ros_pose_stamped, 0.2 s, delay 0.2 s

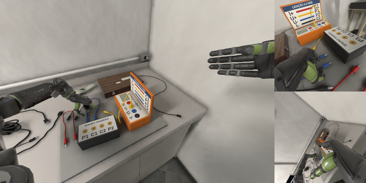R 383 -76 1358, -19 97 -14, 90 11 -42, 96, tips 15 -12 123, 21 106 124, 4 106 125, -13 107 122, -28 104 102. L 389 438 934, -35 -24 -90, -58 82 1, 12, tips 17 -28 106, 17 -66 108, 7 -44 74, -10 -40 66, -21 -39 60. Base. Camera 104 30 1440, 74 26 -63, 33 -94 0
right_pose: {position: {x: 0.3828, y: -0.0760, z: 1.3583}, orientation: {x: -0.594, y: -0.464, z: -0.300, w: 0.584}}
right_gripper: {position: 0.0960}
right_thumb: {thumb_x: 0.0149, thumb_y: -0.0120, thumb_z: 0.1231}
right_index: {index_x: 0.0211, index_y: 0.1056, index_z: 0.1242}
right_middle: {middle_x: 0.0039, middle_y: 0.1063, middle_z: 0.1253}
right_ring: {ring_x: -0.0125, ring_y: 0.1067, ring_z: 0.1216}
right_little: {little_x: -0.0282, little_y: 0.1044, little_z: 0.1022}
left_pose: {position: {x: 0.3885, y: 0.4379, z: 0.9336}, orientation: {x: 0.298, y: -0.929, z: 0.060, w: 0.210}}
left_gripper: {position: 0.0116}
left_thumb: {thumb_x: 0.0173, thumb_y: -0.0283, thumb_z: 0.1063}
left_index: {index_x: 0.0173, index_y: -0.0661, index_z: 0.1078}
left_middle: {middle_x: 0.0065, middle_y: -0.0437, middle_z: 0.0741}
left_ring: {ring_x: -0.0096, ring_y: -0.0404, ring_z: 0.0657}
left_little: {little_x: -0.0214, little_y: -0.0388, little_z: 0.0596}
base: {forward: 0.0000, left: 0.0000, turn_left: 0.000}

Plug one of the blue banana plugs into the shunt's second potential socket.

right_pose: {position: {x: 0.3827, y: -0.0760, z: 1.3583}, orientation: {x: -0.594, y: -0.464, z: -0.301, w: 0.584}}
left_pose: {position: {x: 0.3877, y: 0.4365, z: 0.9323}, orientation: {x: 0.298, y: -0.930, z: 0.060, w: 0.209}}
left_gripper: {position: 0.0118}
left_thumb: {thumb_x: 0.0173, thumb_y: -0.0278, thumb_z: 0.1061}
left_index: {index_x: 0.0172, index_y: -0.0658, index_z: 0.1078}
left_middle: {middle_x: 0.0065, middle_y: -0.0438, middle_z: 0.0742}
left_ring: {ring_x: -0.0097, ring_y: -0.0396, ring_z: 0.0649}
left_little: {little_x: -0.0209, little_y: -0.0386, little_z: 0.0595}
